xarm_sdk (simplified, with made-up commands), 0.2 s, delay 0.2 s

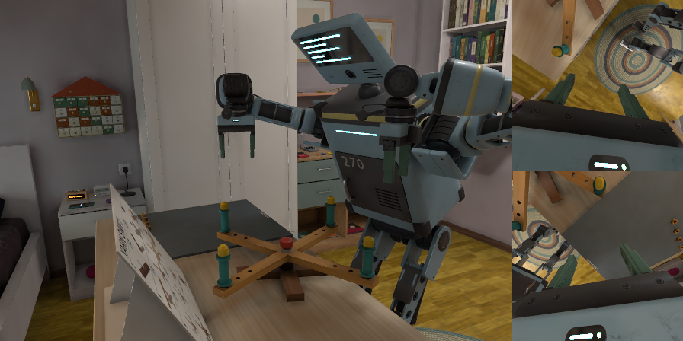R 494 -171 277, 1 -2 -100, 81 -58 1, 80. L 347 298 274, 1 -1 -100, -96 -29 -1, 80. Base. Camera 1079 838 482, -53 -82 -22, -84 55 -3
right.set_servo_cartesian([493.9, -171.0, 276.7, 179.2, 0.5, 54.3])
right.set_gripper_position(619)
left.set_servo_cartesian([347.2, 297.9, 274.1, -179.7, -0.8, -72.9])
left.set_gripper_position(618)
base.move(0.0, 0.0, 0.0)

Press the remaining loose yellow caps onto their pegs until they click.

right.set_servo_cartesian([486.4, -177.3, 282.3, 179.6, 1.0, 54.3])
left.set_servo_cartesian([338.0, 296.2, 280.1, -180.3, -0.7, -72.9])
base.move(-0.1, -0.1, 0.0)
